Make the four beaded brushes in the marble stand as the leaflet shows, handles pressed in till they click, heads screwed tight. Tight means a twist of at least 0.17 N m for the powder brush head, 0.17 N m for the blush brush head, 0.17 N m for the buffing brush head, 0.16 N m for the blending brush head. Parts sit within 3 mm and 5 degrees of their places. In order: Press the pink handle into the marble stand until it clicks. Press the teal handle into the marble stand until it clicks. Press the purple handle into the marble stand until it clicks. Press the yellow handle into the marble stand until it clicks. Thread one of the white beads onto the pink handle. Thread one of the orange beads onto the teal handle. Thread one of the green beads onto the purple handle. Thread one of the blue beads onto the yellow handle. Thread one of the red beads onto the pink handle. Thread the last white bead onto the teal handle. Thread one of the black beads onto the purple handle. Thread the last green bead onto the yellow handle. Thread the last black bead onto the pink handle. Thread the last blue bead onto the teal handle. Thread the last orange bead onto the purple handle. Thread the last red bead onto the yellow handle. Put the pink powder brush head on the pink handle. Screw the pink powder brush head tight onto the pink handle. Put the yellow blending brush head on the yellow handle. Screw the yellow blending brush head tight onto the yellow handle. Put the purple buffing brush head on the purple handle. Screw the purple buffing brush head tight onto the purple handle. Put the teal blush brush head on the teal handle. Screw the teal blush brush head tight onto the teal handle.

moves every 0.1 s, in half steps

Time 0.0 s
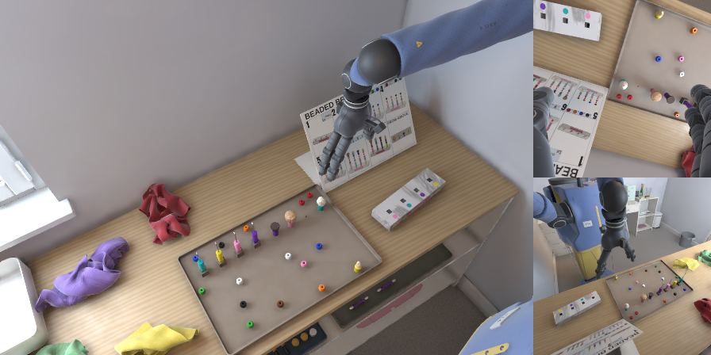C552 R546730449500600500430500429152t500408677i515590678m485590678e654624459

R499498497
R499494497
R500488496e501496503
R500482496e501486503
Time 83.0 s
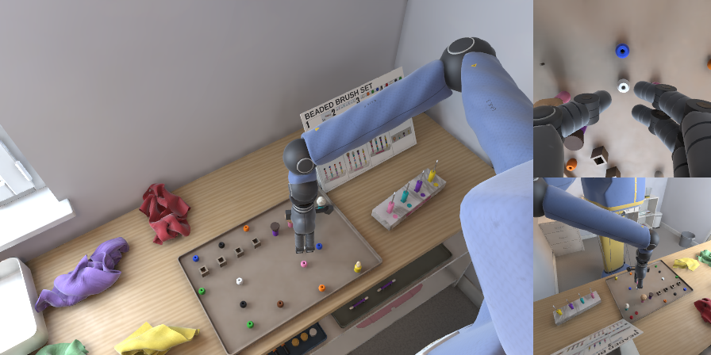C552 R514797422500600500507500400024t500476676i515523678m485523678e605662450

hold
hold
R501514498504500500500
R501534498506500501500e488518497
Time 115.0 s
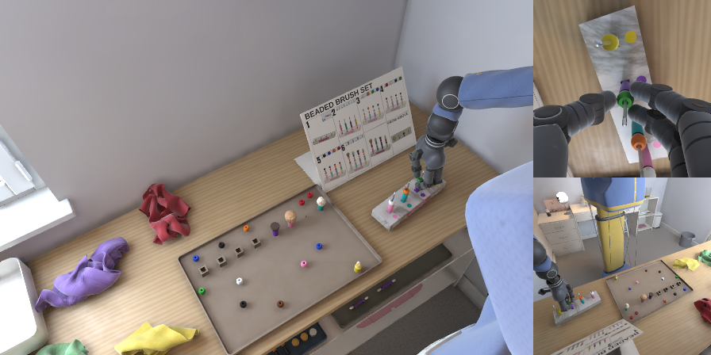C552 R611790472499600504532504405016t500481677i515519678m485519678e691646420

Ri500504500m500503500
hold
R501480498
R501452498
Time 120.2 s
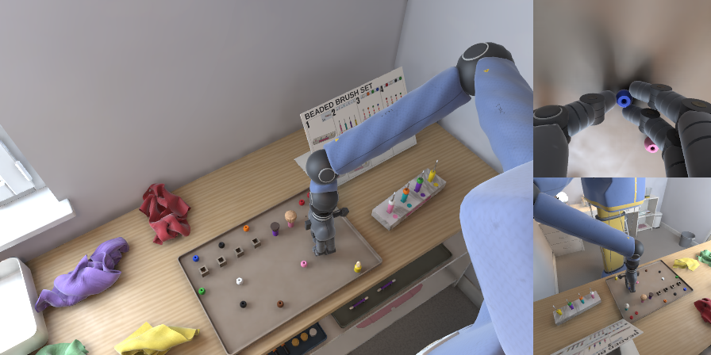C552 R527809424499600503531503405010t500482677i515518678m485511678e615665449

Rt500505498i500497499m500497498
hold
R501496498
R501474498t500504499
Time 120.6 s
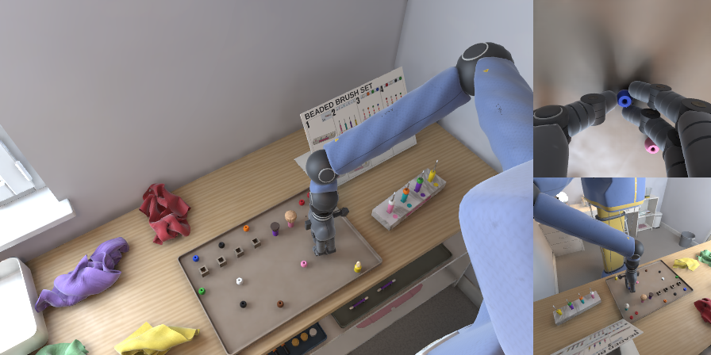C552 R527809424499600503531503405008t500483676i515517677m485511678e615665449

R499452497
R499444497
R499452497
R499470497
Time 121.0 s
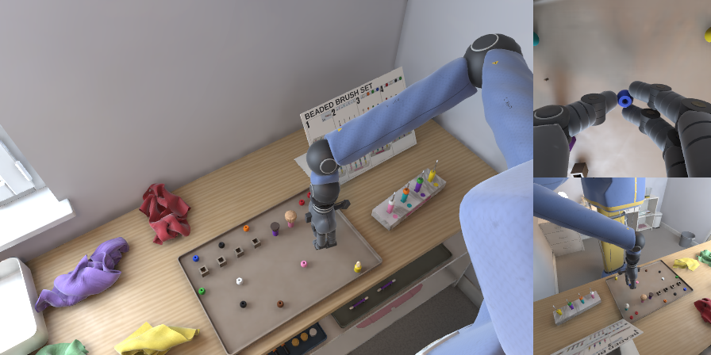C552 R527799424498600503531504405008t500483676i515517677m485511678e618660450

hold
hold
hold
hold
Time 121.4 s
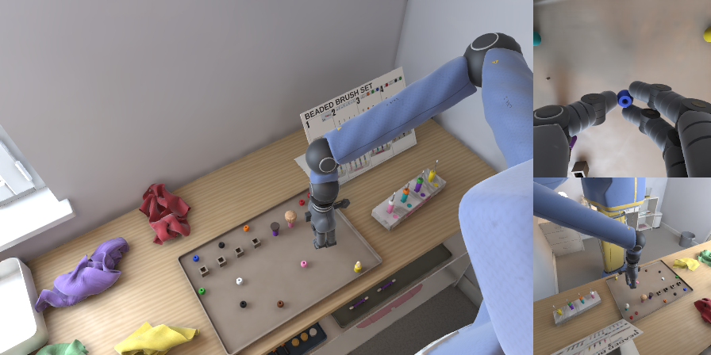C552 R526798424499600503531503405008t500483676i515517677m485511678e617659450

R502466496e506480501
R504434497e513462502
R513412506
R531412515
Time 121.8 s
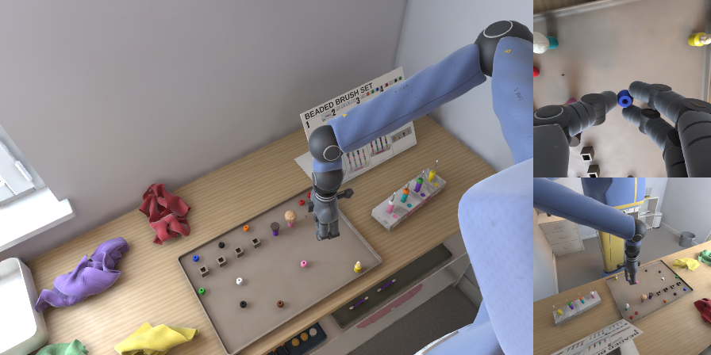C552 R529784425498600504531504405008t500484676i515517677m485511678e621652450

R556430532
R578456545e598470481
R589474550e603478475
R591482551e603484470
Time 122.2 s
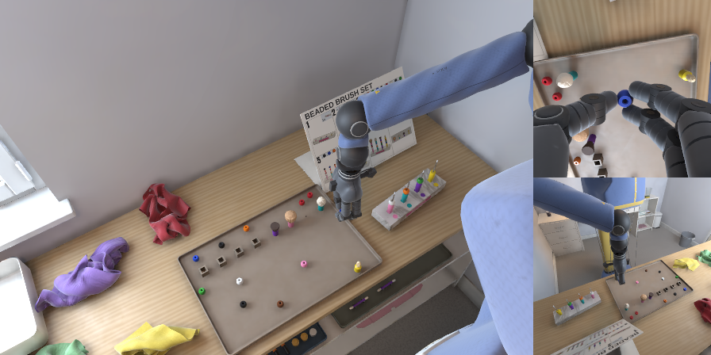C552 R546776435498600503531503405008t500484676i515517677m485511678e641645446

R590486553
R590484553
R591484551
R591484551
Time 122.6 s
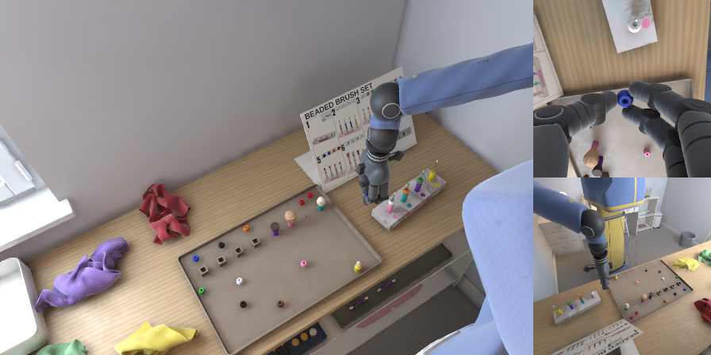C552 R566773447498600503531503405008t500484676i515517677m485511678e663643438

R592486554e578492458
R592486554
R590484553503500499500
R591484551
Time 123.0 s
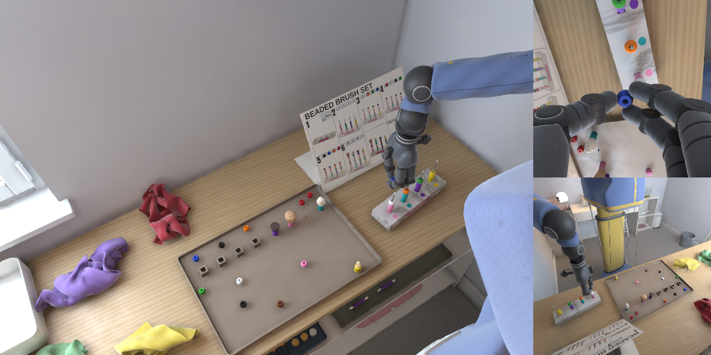C552 R586770459499600503532503405008t500484676i515517677m485511678e680642428

R590484553
R590484553
R590486553
R592484554
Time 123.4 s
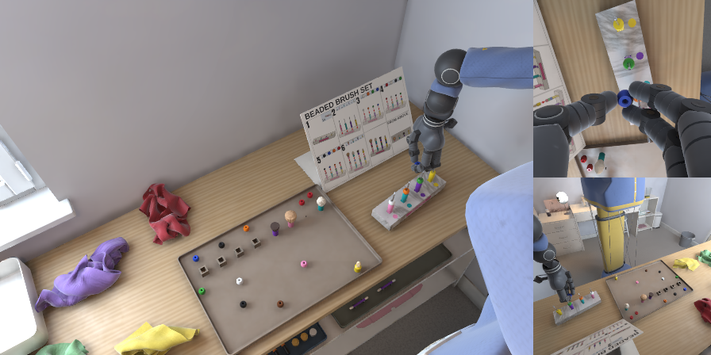C552 R607768472498600503531503405008t500484676i515517677m485511678e693643418

R589484550
R582488546
R559500533
R540512519
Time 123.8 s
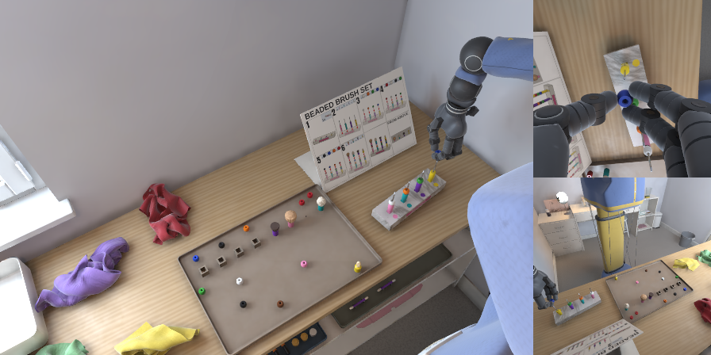C552 R622767481498600503531503405008t500484676i515517677m485511678e700643412

R516510508
hold
R499496497
hold
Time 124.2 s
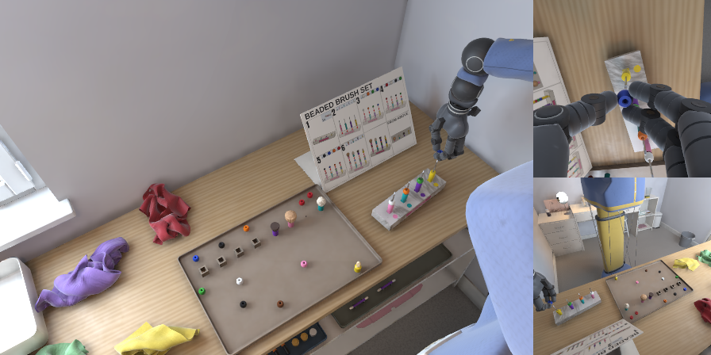C552 R624768482499600503531503405008t500484676i515517677m485511678e700643411

R500498496
R500514496
R499530497
R499528497
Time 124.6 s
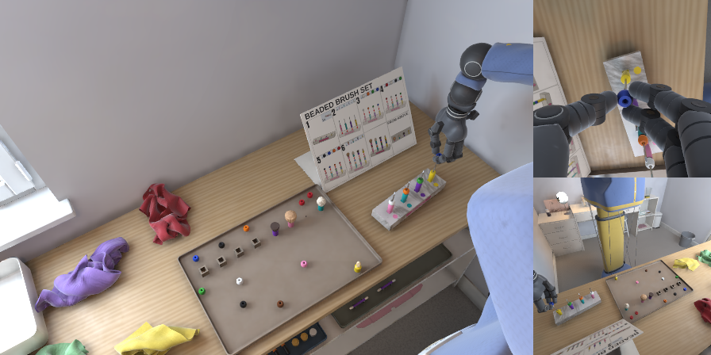C552 R624773482499600503531503405008t500484676i515517677m485511678e699643412

R500518496
R500514496
R500516496
R499528497
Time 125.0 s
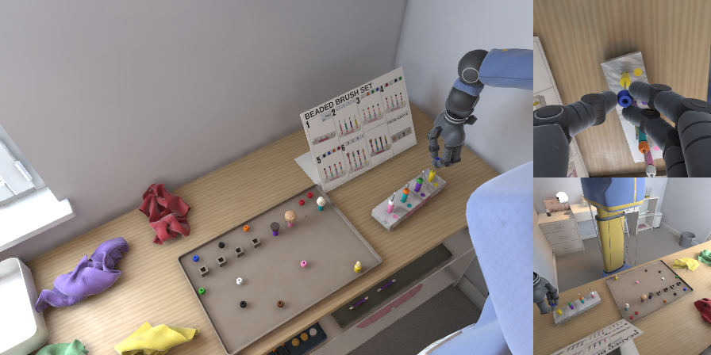C552 R624778481499600503531503405008t500484676i515517677m485511678e698644413

R499538497
R499544497
R499544497
R499532497e482500518
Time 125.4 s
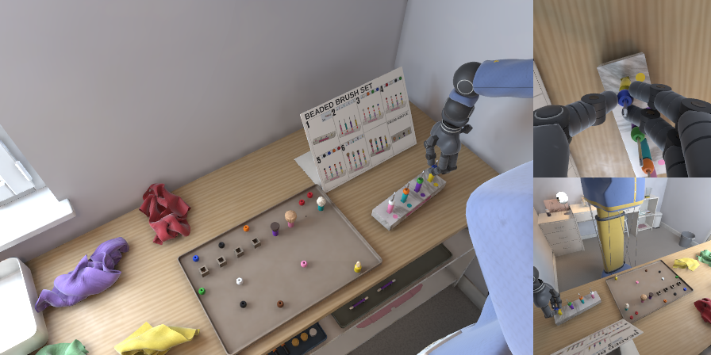C552 R624788482499600503531503405008t500484676i515517677m485511677e695646416

R500520496
R499508497
hold
hold
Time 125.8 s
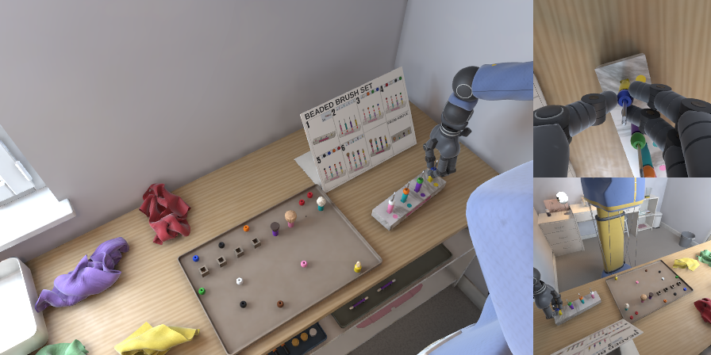C552 R624790482499600503531503405007t500484676i515517677m485510677e694645417

Rt500502499i500499500m500499500
Rt500501500i500499500m500499500
Rt500499500i500502500m500502500
Rt500497500i500503500m500503500
Rt500496500i500505500m500505500
Rt500495500i500505500m500509500
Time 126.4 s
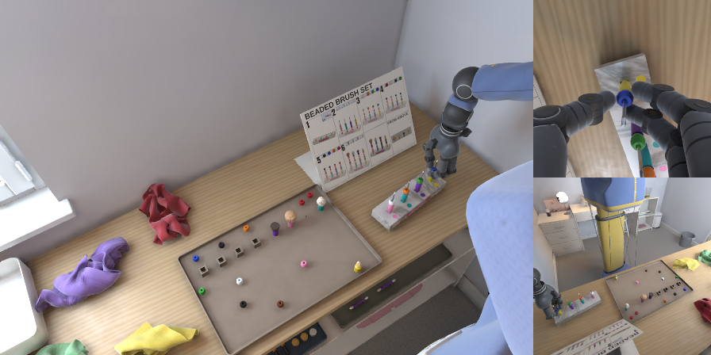C552 R624790482499600503531504405015t500480677i515521677m485514677e694645417

Ri500503501m500508501
Ri500500501
R499478497
R499452497i500499500
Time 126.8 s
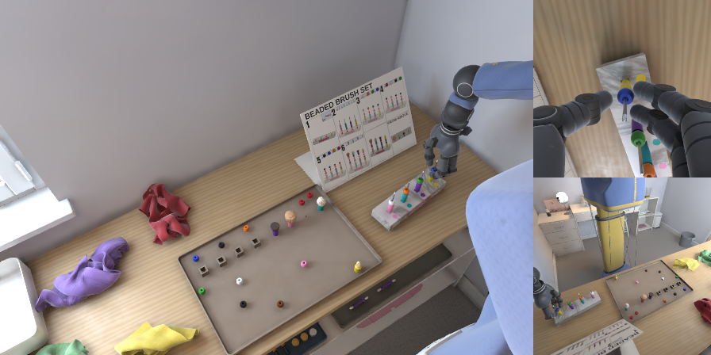C552 R624787482499600504531504405022t500477677i515522678m485521678e694645417

R500424496t500498500i500501500m500502500
R500404496
R475420492498502499500t500499500
R435464488498510499500
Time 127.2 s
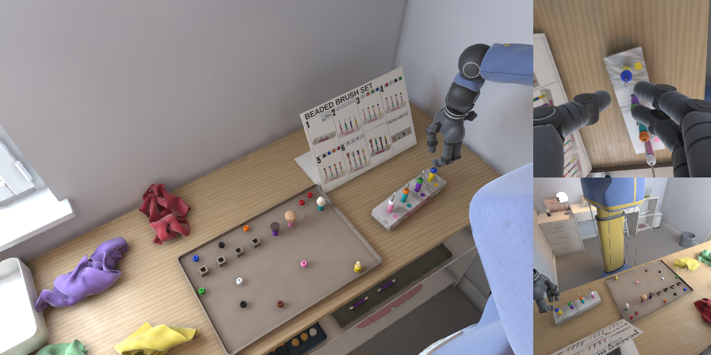C552 R620771481498600504530504405025t500476677i515523678m485523678e699643413

R401496488498514499500
R393508486498516499500e430496562
R395508482498516499500e427492558
R396506481498516499500
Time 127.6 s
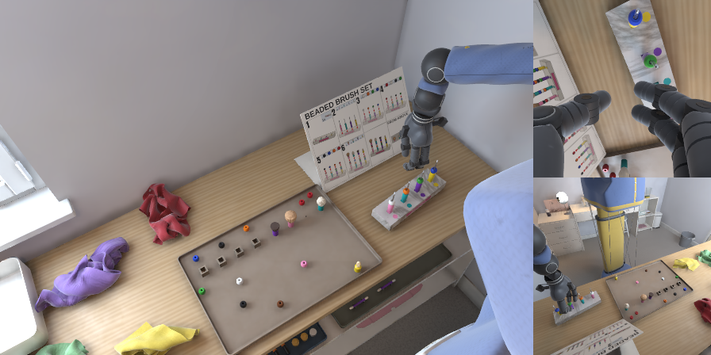C552 R597773478500600503518503402025t500476677i515523678m485523678e685642425

R397508479497516501500
R398508481499514502500
R397508483500514500500
R397510483500516500500
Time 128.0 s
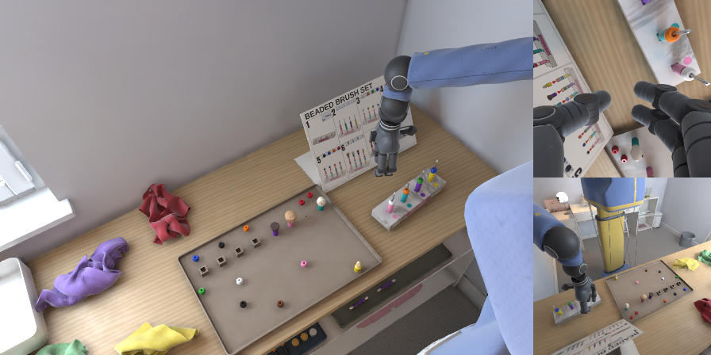C552 R574776475500600502506502400025t500476677i515523678m485523678e667643436

R397508483499516502500e416506539
R397508483499516502500e410506539
R395508482499516502500e410510534
R398510481500514500500e407518531
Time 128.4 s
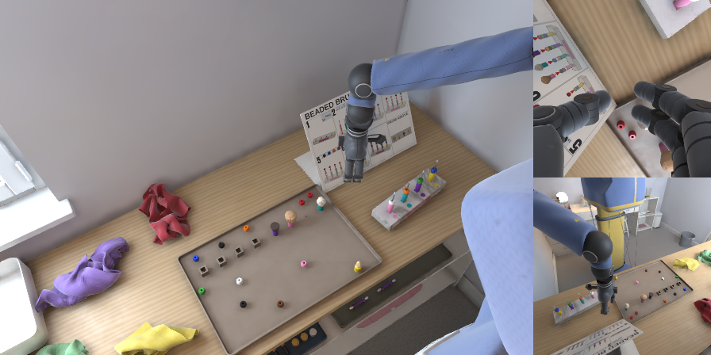C552 R551779472500600501494501400025t500476677i515523678m485523678e648645444

R398508481500514500500e406514528
R397510483499516502500e404518524
R397508483499516502500
R399510484499516502500
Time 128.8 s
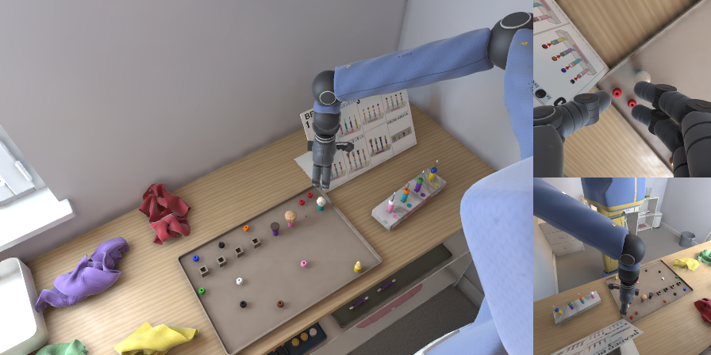C552 R529781469500600500482500402025t500476677i515523678m485523678e627647449

R410530483500514500500
R428548487500510500500
R453560491500506500500
R478558494e465534499
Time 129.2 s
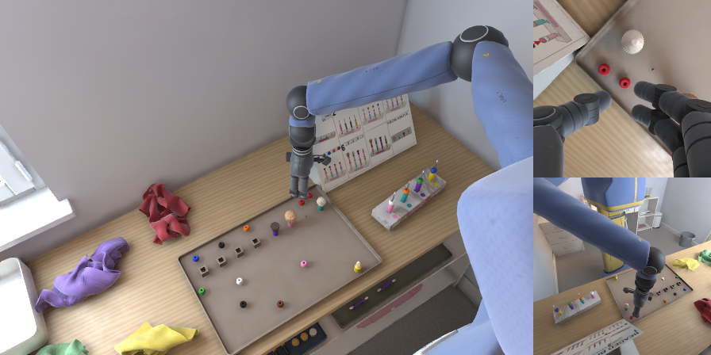C552 R515793467501600500475500403025t500476677i515523678m485523678e610655451

R495538497e483522498
R502514496e501510498
hold
hold
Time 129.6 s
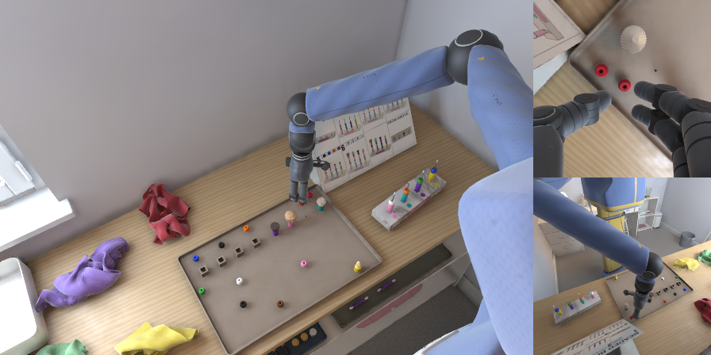C552 R515797467500600500475500403025t500476677i515523678m485523678e608657451

hold
hold
R498498499500502500500
hold
hold
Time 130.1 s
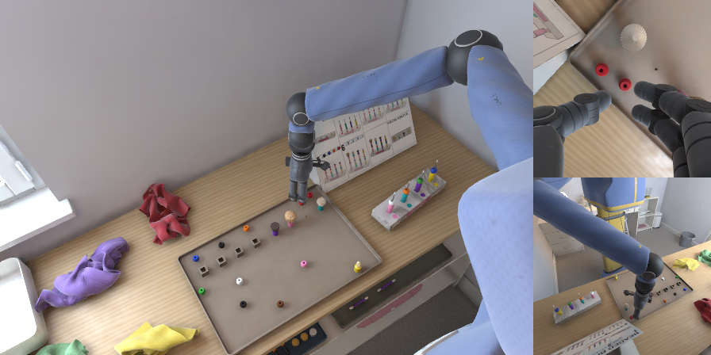C552 R514797467500600500475500403025t500476677i515523678m485523678e608657451

hold
R500518496504494500500t500502499i500498499m500498499
R503538495507488499500t500505499i500496499m500496499
R503538493505490498500t500502500i500498500m500499500
